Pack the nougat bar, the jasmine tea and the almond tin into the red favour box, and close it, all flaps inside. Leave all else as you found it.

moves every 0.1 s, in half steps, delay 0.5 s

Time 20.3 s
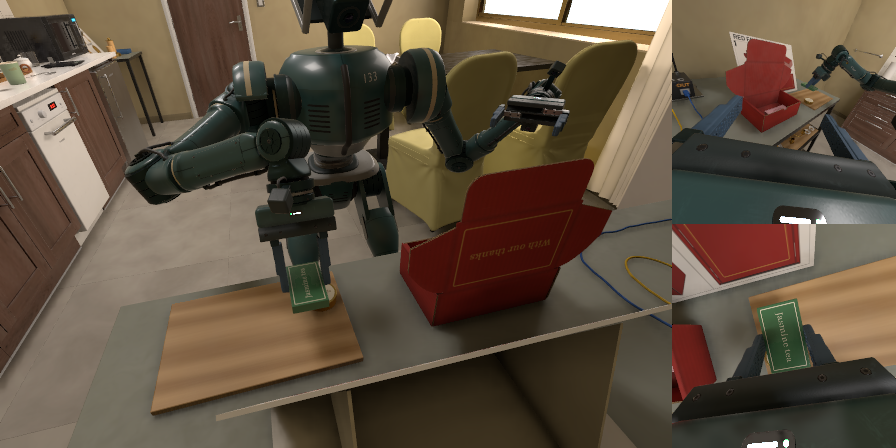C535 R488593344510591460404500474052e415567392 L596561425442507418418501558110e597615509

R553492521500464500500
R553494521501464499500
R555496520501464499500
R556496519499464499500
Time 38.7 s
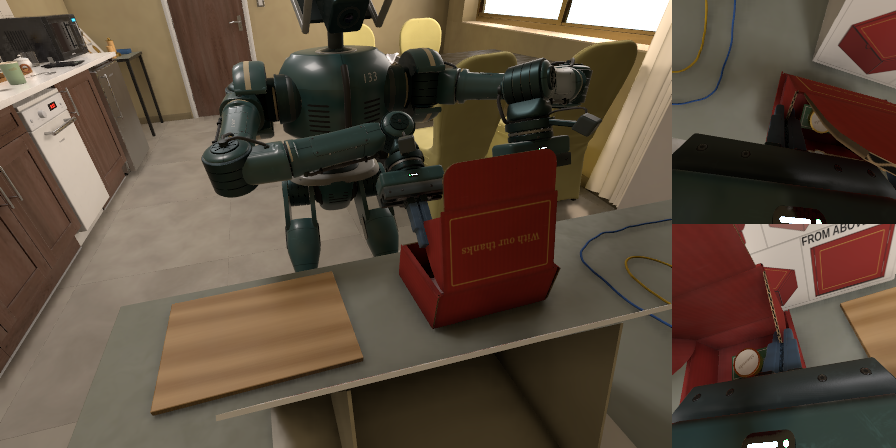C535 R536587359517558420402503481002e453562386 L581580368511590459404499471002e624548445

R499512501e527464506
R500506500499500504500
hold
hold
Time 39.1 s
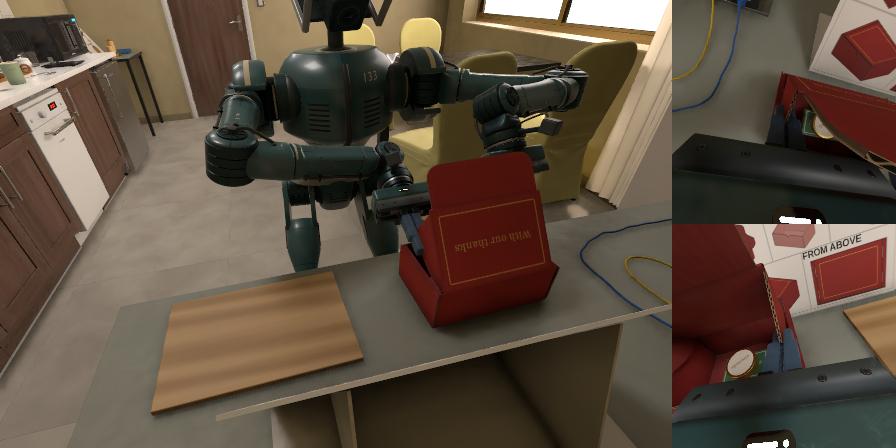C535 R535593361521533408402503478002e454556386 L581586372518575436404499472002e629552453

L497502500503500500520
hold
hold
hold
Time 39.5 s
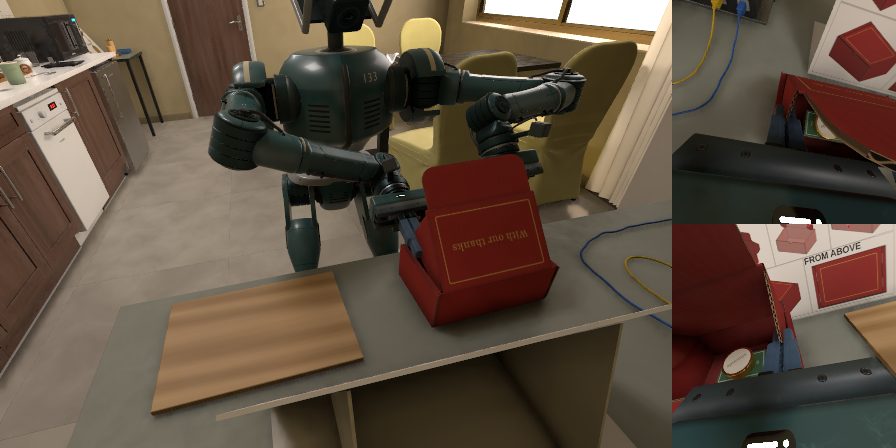C535 R535594362523527406403502477002e458549386 L581587373518570431403499474002e630554457

L501498501501500501500
L499488513504500501500
L494474524507502501500
L490462534510504501500
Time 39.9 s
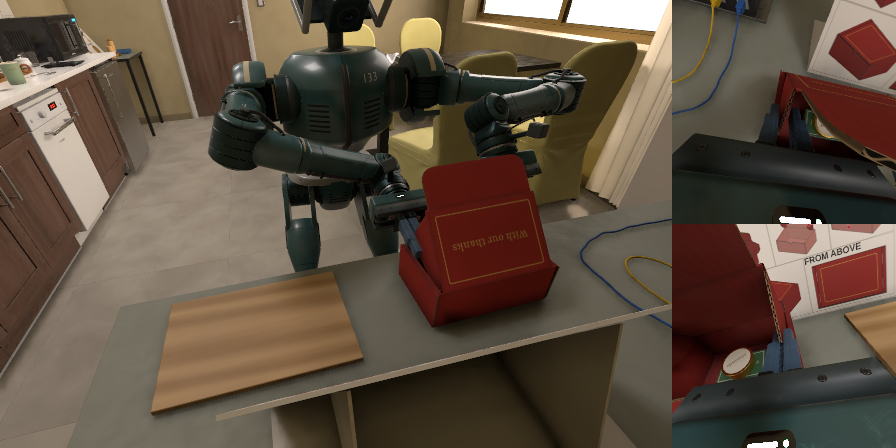C535 R535594362523527406403502477002e458549386 L580587373519570431403500474020e630554456

L489452542513506501500
L491450540517516496500
L493450534520524493500
L496454529521528492500
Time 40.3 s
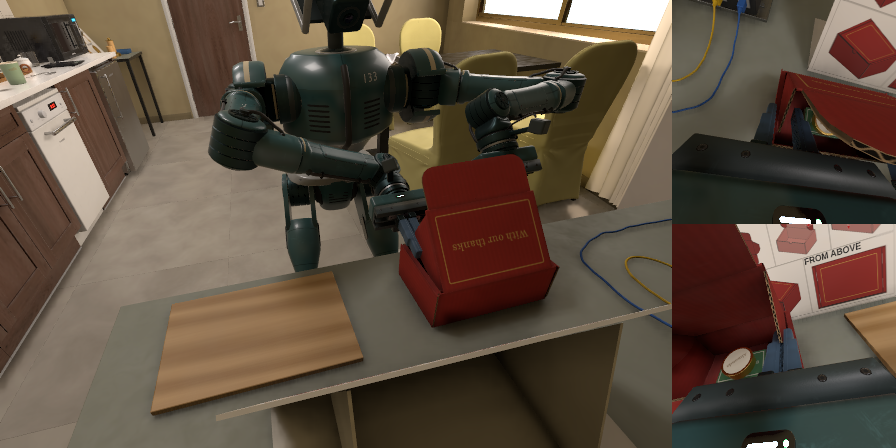C535 R535594362523527406403502477002e458549386 L580585375518572433403500474022e630553456

L496456526521530492500
L495458523521530492500
L495460520519530491500
L494462513518530489500e492472488
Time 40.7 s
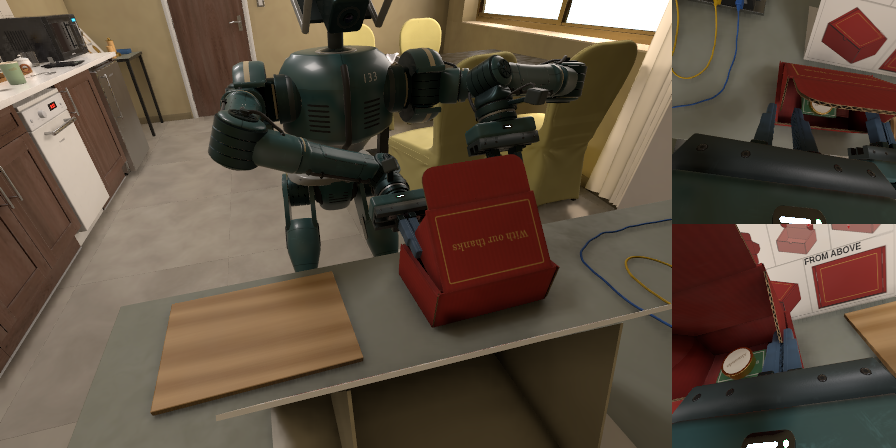C535 R535594362523527406403502477002e458549386 L578575384513578439401504483022e631549459

L492466506515530489500e489474482
L490468496514530488500
L487470488511532488538
L483474480508532488500
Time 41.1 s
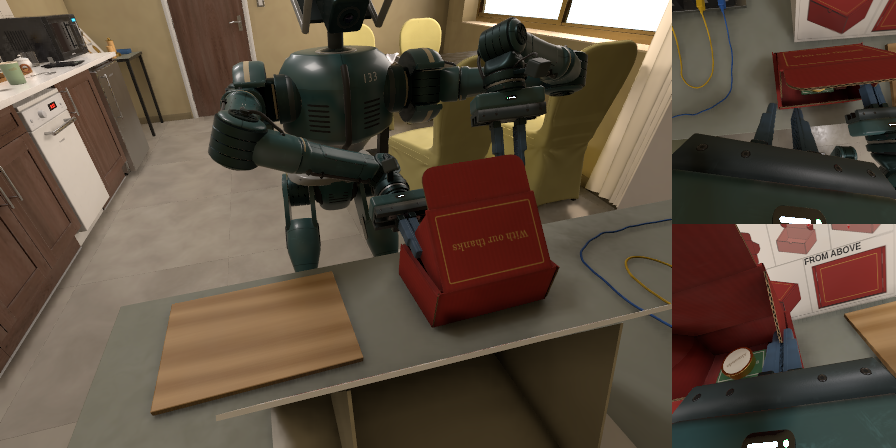C535 R535594362523527406403502477002e458549386 L577567389507585448401511504022e630544459

L483476474506532487500
L482478470505534486500
L481478467504534487500
L481478467504532487500
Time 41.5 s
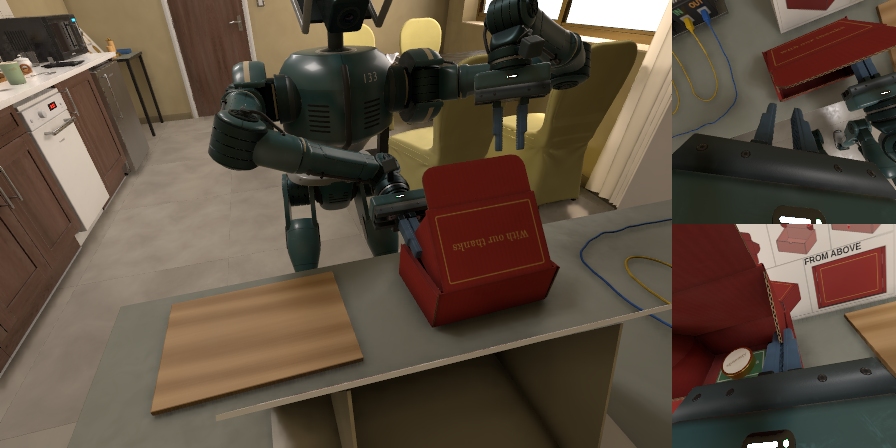C535 R535594362523527406403502477002e458549386 L575558390504591458407518531022e628539455

L481480467504532487500
L483484465505534486500
L484490464503534484500
L484496464503532484500e475478477
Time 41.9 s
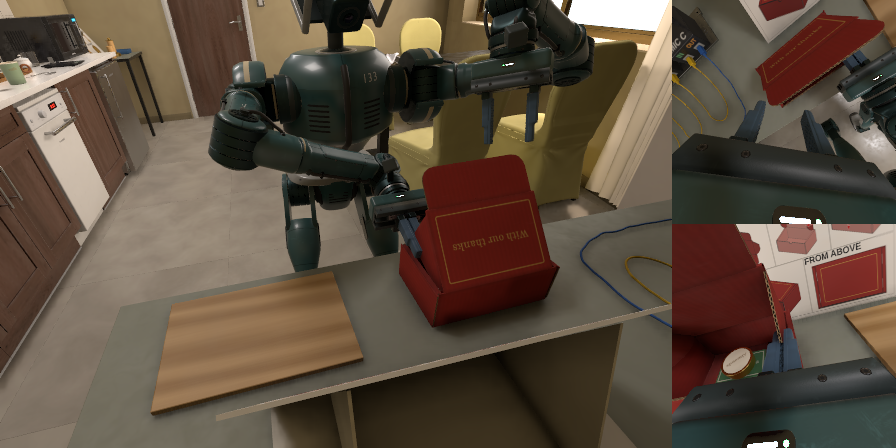C535 R535594362523527406403502477002e458549386 L571553386503592462418524552051e623536447

L485504462503532484500e477474484
L488510460501532484500e476484481
L492518458502532486500
L497528459504526487500
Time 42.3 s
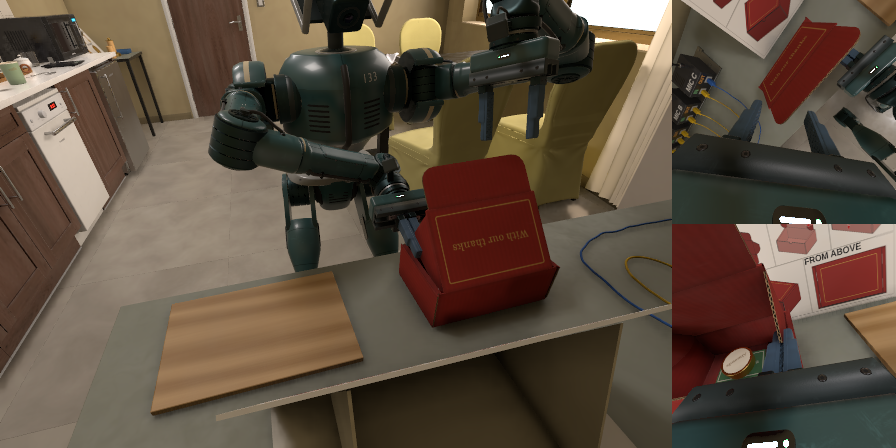C535 R535594362523527406403502477002e458549386 L566548378504593465440530574060e617532439

L501536463504520490500
L503524479503510494500
L501508493
hold
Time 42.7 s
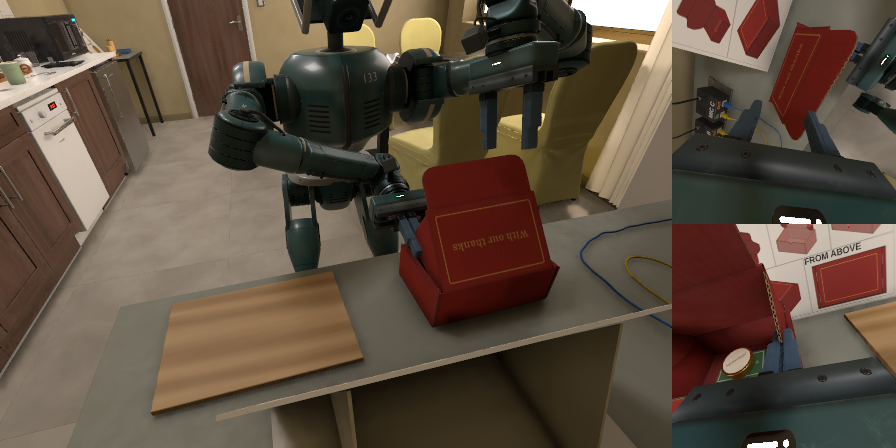C535 R535594362523526406403502477002e458549386 L564549370507594465460534585060e612528434

hold
L498512514501498501500
L494526530504498501500
L495536533507498501500
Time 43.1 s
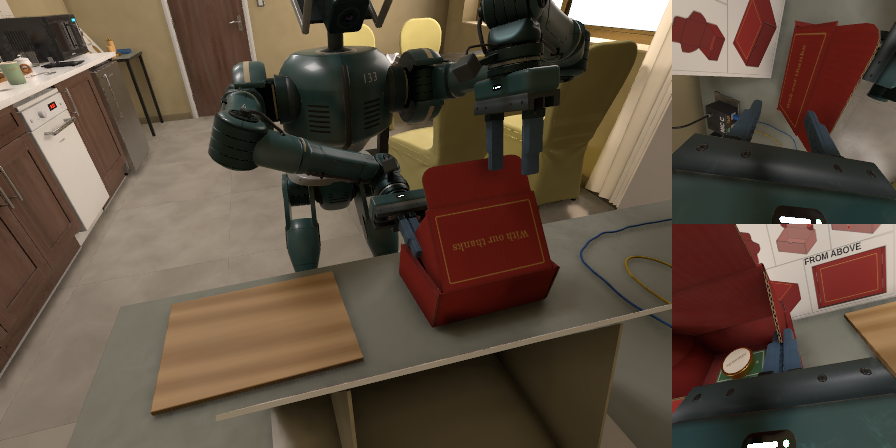C535 R535594362523526406403502477002e458549386 L563554363509594467476534591060e608530430

L494540527510500504500
L494544519513500504500
L496544513511500502500
L498548511511500502500
L496550513511500502500
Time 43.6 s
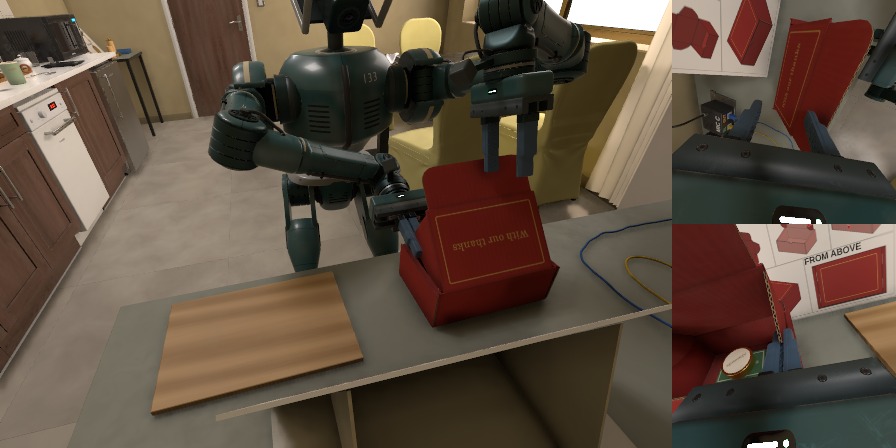C535 R535594362523527406403502477002e458549386 L563557366509594468475533591060e610531431

L497546506511500502500
L501540496511500502500
L504536487510500504500
L506532484509500502500
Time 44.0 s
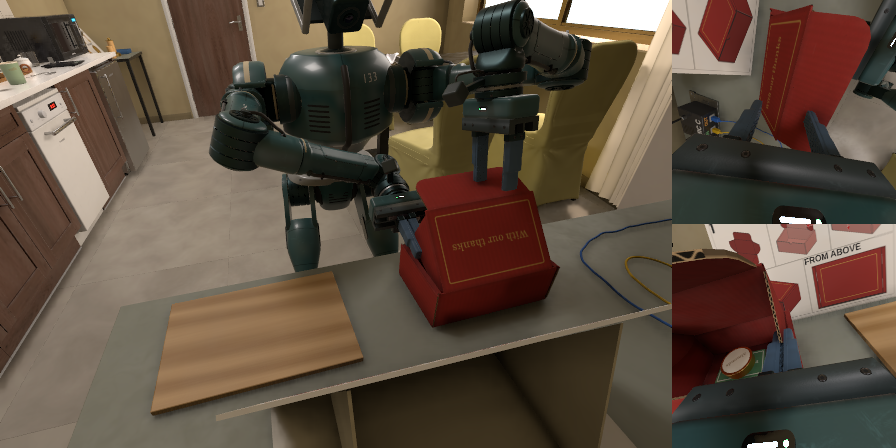C535 R535594362523526406403502477002e458550386 L562565370507597475474526593060e611535431

L506526484507500501500
L505522486506500500500
L504516490503500500500
L502510491
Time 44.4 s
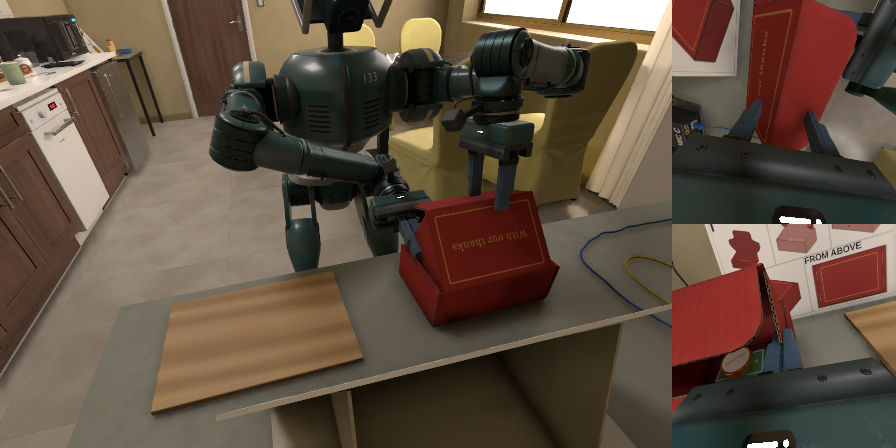C535 R535595362523526406403502477002e458550386 L561573371505598483474517595060e611539430

L503506494500500500500
hold
hold
L500502497499500499485
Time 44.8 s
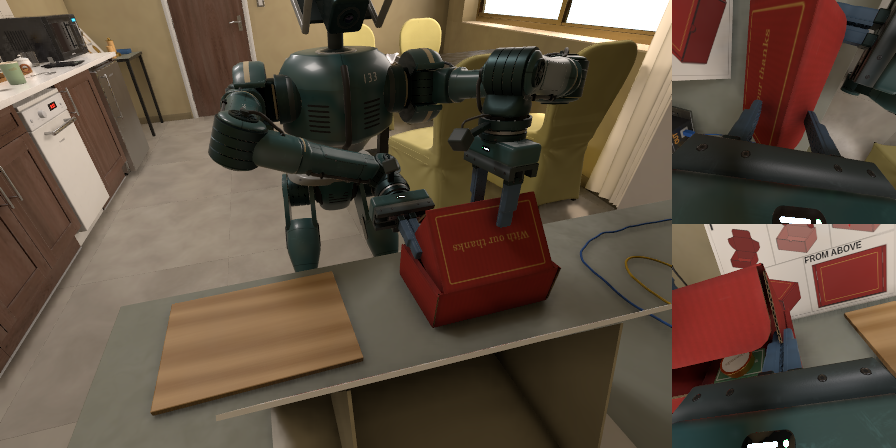C535 R535595362522527406403501477002e458550386 L562578368503599489474511596060e610541428

hold
hold
hold
hold
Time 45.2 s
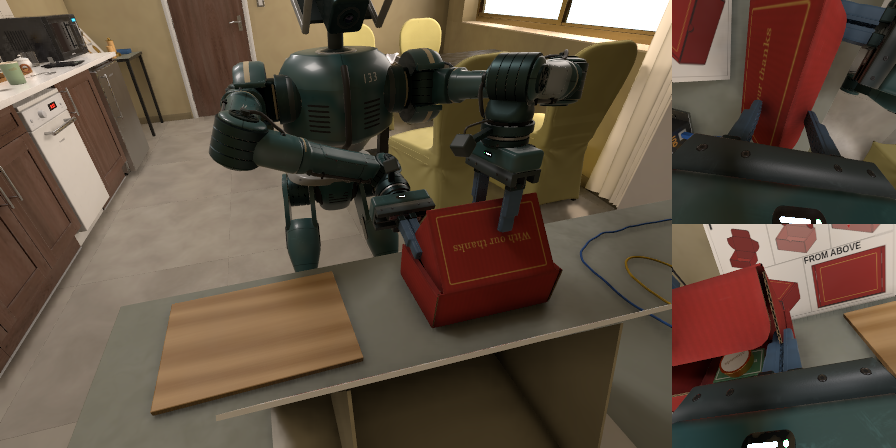C535 R535595361522527406403501477002e458549386 L562579367503599490474510596060e609541427

L499504501501500501500
hold
hold
R500500497501502501512
